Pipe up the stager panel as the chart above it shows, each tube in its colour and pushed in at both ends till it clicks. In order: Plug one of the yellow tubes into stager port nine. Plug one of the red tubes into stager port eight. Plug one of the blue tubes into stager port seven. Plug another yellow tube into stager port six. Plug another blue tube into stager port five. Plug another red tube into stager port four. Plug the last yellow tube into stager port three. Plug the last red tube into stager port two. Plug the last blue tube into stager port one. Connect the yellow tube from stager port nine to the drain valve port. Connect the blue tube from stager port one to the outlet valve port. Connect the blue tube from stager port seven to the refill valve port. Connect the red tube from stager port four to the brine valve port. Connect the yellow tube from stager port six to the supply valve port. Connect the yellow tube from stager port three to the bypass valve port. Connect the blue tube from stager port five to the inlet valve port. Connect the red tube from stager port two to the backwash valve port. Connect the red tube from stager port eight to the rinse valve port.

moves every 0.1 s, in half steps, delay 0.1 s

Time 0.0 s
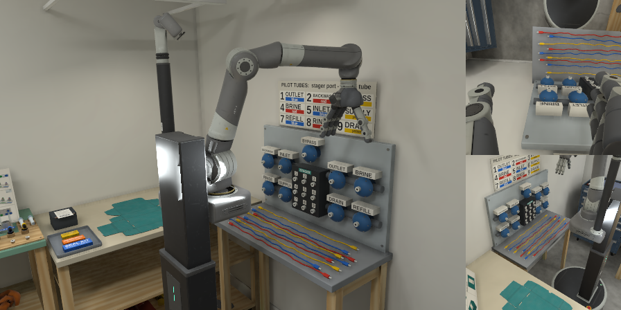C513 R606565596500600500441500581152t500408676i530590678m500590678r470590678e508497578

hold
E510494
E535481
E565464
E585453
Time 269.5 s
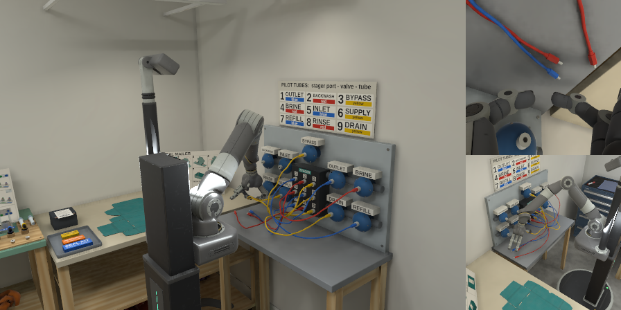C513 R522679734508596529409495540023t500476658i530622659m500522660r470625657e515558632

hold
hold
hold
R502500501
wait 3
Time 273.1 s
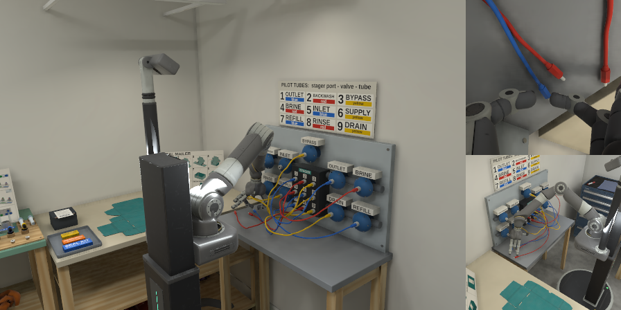C513 R523694738496598521403491523018t500478657i530619662m500519659r470622659e526573640

R504532493492498502500i500505496r500502499
R501530498
R500524500498500499500i500503497r500504497
R501514498i500502498r500503497
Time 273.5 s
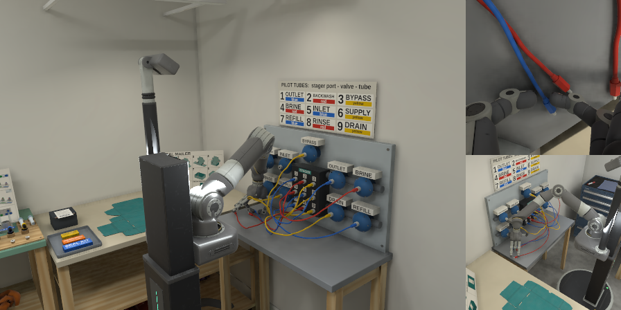C513 R524701736494599513403491523018t500478658i530623658m500519660r470623659e527579644

hold
hold
Rt500498502
hold
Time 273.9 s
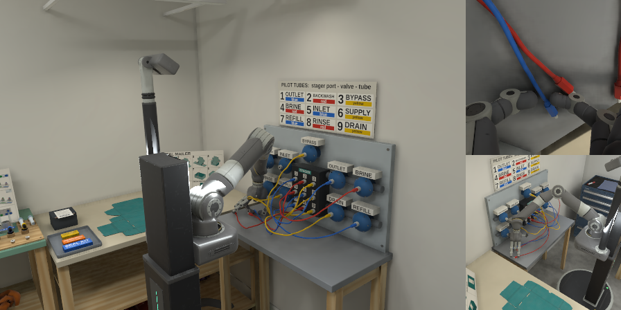C513 R524701736495599513403492523017t500479656i530624657m500519660r470625656e527579644

Rt500502502m500496500
R497506501t500503501e508508498
Rm500495500
Rt500503501m500495500
R497504501m500495500
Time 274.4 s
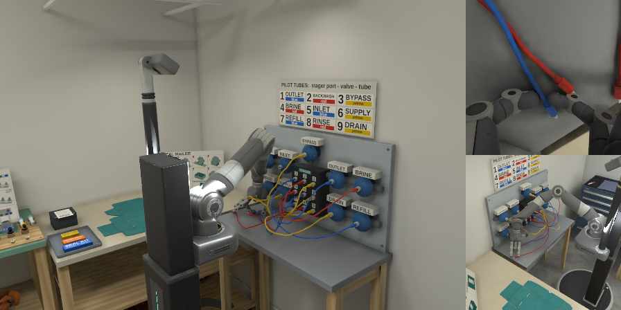C513 R524701736495599513403492523010t500482656i530625657m500515660r470625656e527580643

Rt500502501m500495500
Rt500503501m500495500
R497506501t500503501m500495500
Rt500504501m500495500
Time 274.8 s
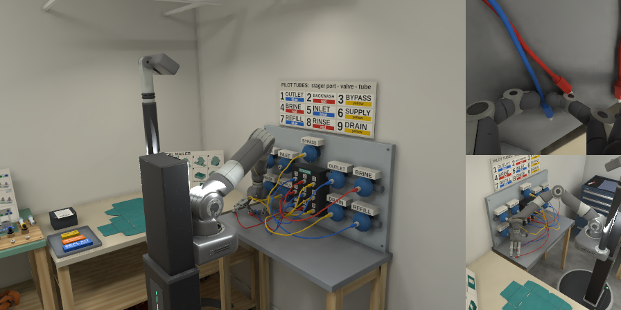C513 R524701736495599513403492523004t500484657i530625657m500511661r470625656e527580644

Rt500504501m500494500
Rt500501499m500495497r500499501
R500508500t500506496i500495505m500487492r500494505
Rt500511493i500493506m500480487r500493506
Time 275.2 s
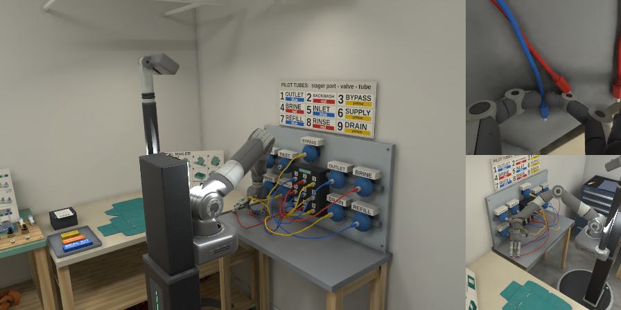C513 R524701736495599513403492523002t500485657i530625657m500510661r470625657e527580644

Rt500513493i500493506m500479486r500493506
Ri500492506m500481488r500492506
Rt500511495i500492506r500492506
Ri500492506r500492506
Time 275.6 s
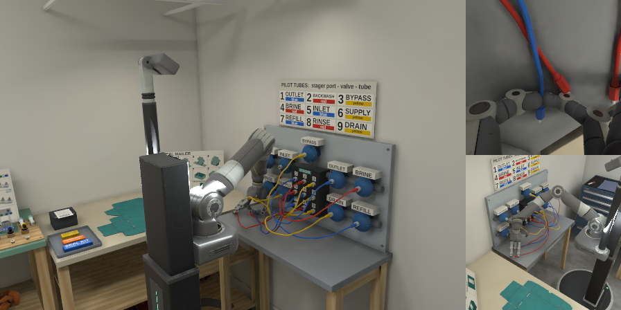C513 R524701736494599513403492523000t500487656i530618663m500506659r470617663e527580644

Ri500492505r500492505
Rt500511494i500492505r500492505
Ri500492505m500482488r500492505
Ri500492505r500492505
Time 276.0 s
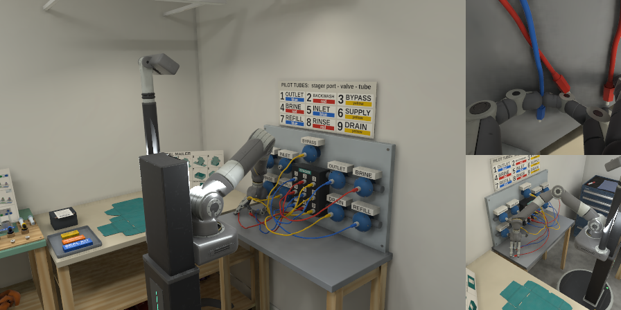C513 R524701736494599513403491523000t500487656i530611667m500506659r470606670e528581644

Ri500492505r500492504
Ri500492505r500495502
R501490498i500492505
R501466498i500492505r500495502
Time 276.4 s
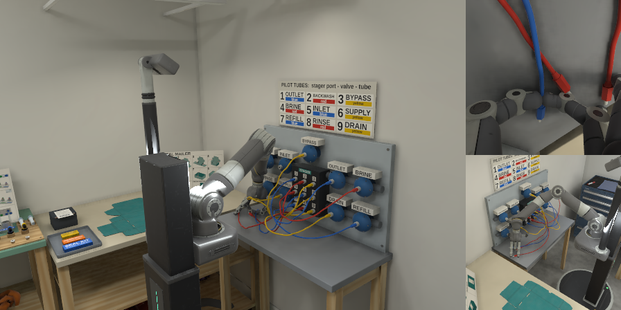C513 R524701736493599513403490523000t500487656i530610668m500506659r470600674e528581643

R489442491501502498500i500492504r500496502
R473428479501506498500t500508496i500494503m500486492r500495502
R459428463501508498500t500505499i500494503m500492496r500496502
R450430452500508500500t500505498i500495502m500491495r500498501
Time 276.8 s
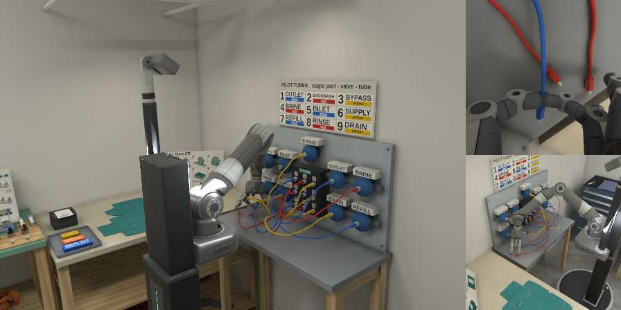C513 R520688733495599514404491526000t500487656i530599674m500506659r470595676e523568636

R445432445499508502500t500507497m500488493
R445434440497510501500t500509496m500486491r500501500
R454434438497514501500t500510495i500499500m500484490
R462430436496516502500t500511494m500482488
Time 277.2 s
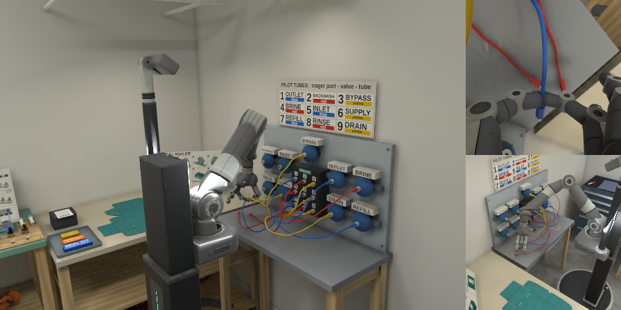C513 R508673720496599515406491533000t500487657i530595676m500507660r470594677e514551624

R477426434496522502500t500512493m500480486
R490422433498528503500
R507418443498530503500
R528416459497532505500
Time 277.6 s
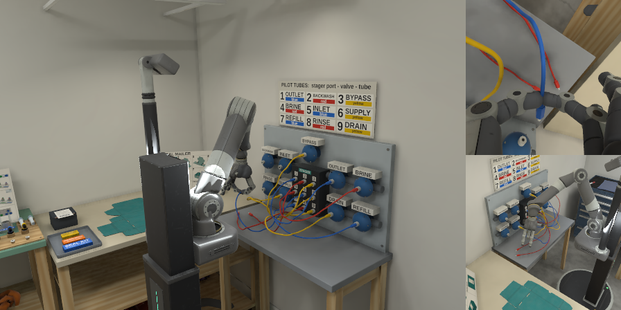C513 R504658708498599515412491547000t500488657i530594676m500506660r470594677e505541611

R547416477499530506500
R561418493500530507500
R568422504500528507500
R573428515499526506500
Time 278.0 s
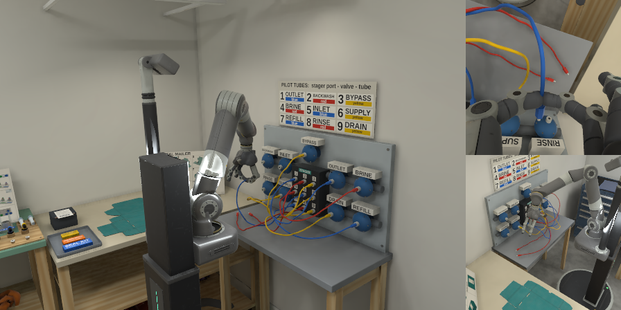C513 R513640701498599516426488566000t500488657i530594676m500506660r470594677e496534601

R576436526500522504500
R578448534500518504500
R569468533499512502500
R551490532498506499500
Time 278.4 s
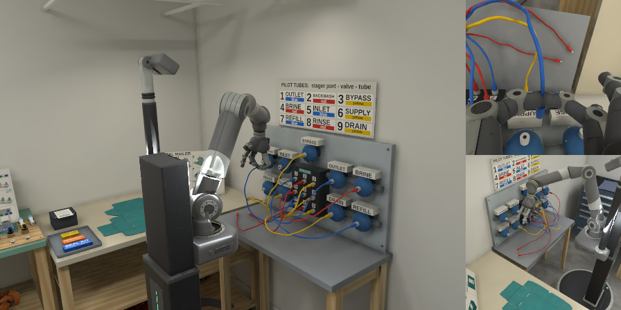C513 R529625706497599517439485578000t500488657i530594676m500506660r470594677e502537603

R529500522
Rt500511494m500482488
Rt500507496i500499501m500487492r500499500
Rt500505498m500490495
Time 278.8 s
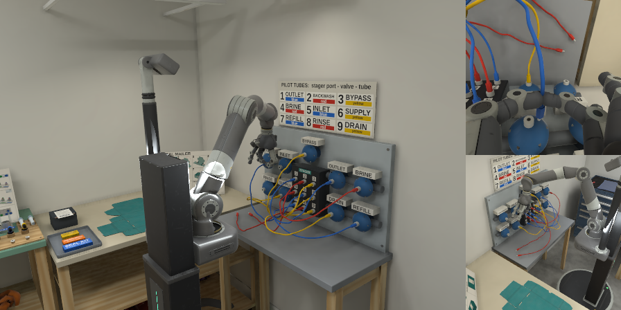C513 R537624711497599516441486580000t500488657i530594676m500506660r470594677e508540608

hold
hold
Rt500506497i500501500r500501500
hold
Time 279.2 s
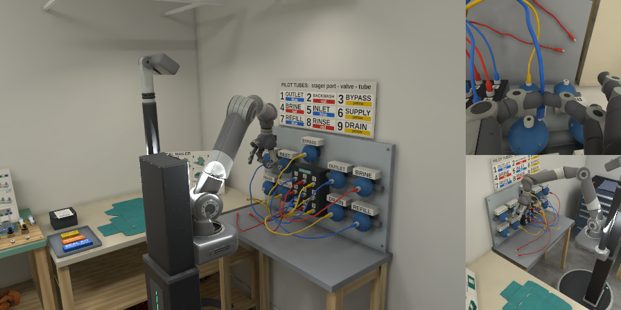C513 R537624711498599516441486580000t500487658i530593677m500507661r470593677e507540607

R511506497i500501499e512506496
R526516492
R531518488
R522514490
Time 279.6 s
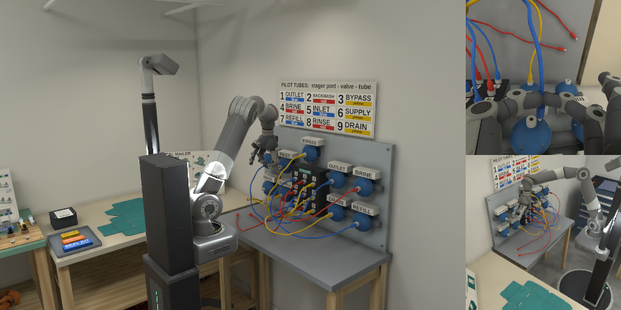C513 R539626710498599516441486580000t500487658i530594677m500507661r470594677e510541607

R515512498r500500499
R511510505
R509510508
R507508507
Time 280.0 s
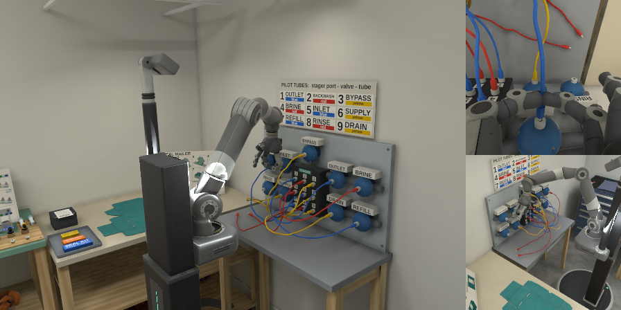C513 R543629710497599516441486580000t500487658i530594676m500507661r470594677e512543607

R509506508
R512504507
R513502506t500507496m500488493
R513500506t500508495m500486491
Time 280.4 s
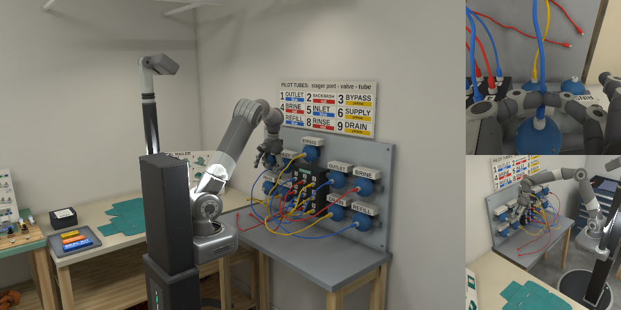C513 R545630711497599516441486580000t500487658i530595676m500507661r470594676e514544609

R515500507t500509495m500484490
R519502512t500511494m500483489
R522502514t500512493m500481487
R523502512t500513492m500479485
